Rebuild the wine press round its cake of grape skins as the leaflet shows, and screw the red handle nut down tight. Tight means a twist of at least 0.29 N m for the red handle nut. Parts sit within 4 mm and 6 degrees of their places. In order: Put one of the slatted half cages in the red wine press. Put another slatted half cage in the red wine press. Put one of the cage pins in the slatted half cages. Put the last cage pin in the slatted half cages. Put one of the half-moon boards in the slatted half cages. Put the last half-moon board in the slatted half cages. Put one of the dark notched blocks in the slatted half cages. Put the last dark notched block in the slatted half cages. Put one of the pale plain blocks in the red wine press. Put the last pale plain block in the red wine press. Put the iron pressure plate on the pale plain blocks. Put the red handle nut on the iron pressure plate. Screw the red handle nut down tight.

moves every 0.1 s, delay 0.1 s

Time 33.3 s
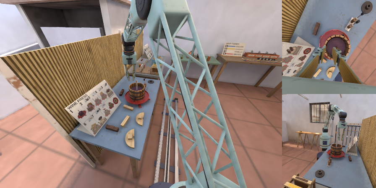C538 R483606458499599511599500514032e522476343 E494538

R554489499515490503500
R555500500515490503500
R553506500515490504500
R545509500512491504500
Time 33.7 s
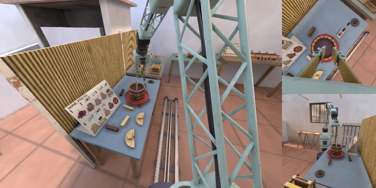C538 R506603458490594532595500530032e538464330 E494538

R536509500510493503500
R529509500508495502500
R526509499507496502500
R523510499506496502500
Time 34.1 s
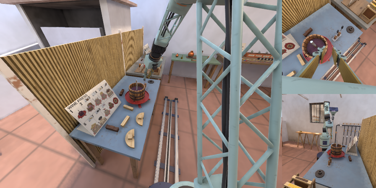C538 R521607458481588544592500539032e547462327 E494538

R522510500505496502500
R520509500505496502500
R520509500505496502500
R520510500505496503500
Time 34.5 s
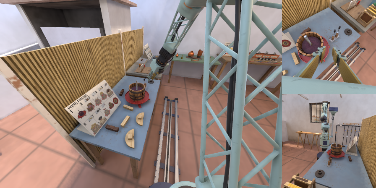C538 R531611458475583550589500545032e554462328 E494538

R520511500505496503500
R521511500505496503500
R522512500506496503500
R525516500506495504500
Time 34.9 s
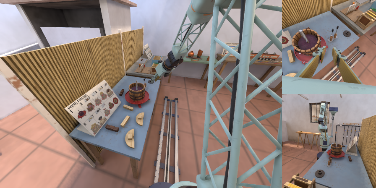C538 R540615458469578554587500550032e562465332 E494538

R527517500507494504500
R533521501508493505500
R540529500510492507500
R546535500511491509500
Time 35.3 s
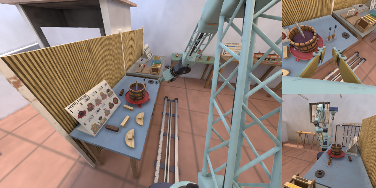C538 R552624458459570559582500558032e576473341 E494538

R546537500511491509500
R544540500510491509500
R540542500509492509500
R536543499508493508500
